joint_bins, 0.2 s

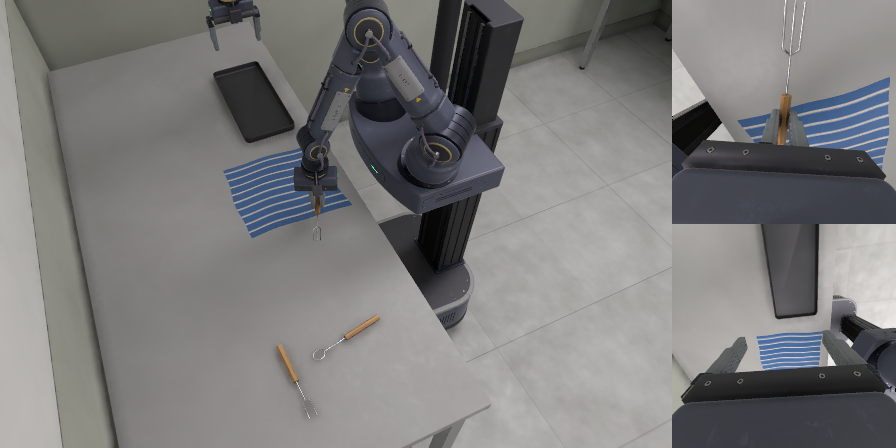R joints 39 11 35 91 -26 79 -90, 418 -351 330, 0 0 -100, -100 0 0, 110. L joints -49 50 -37 121 20 25 70, 362 88 76, 0 1 -100, 92 -38 0, 13. Torso joints 580. Base. Camera 666 987 1195, -23 -57 -79, -92 39 -2

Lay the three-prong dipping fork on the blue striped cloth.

128 128 128 128 128 128 128 255 107 144 128 111 144 141 162 0 128 128 128 128
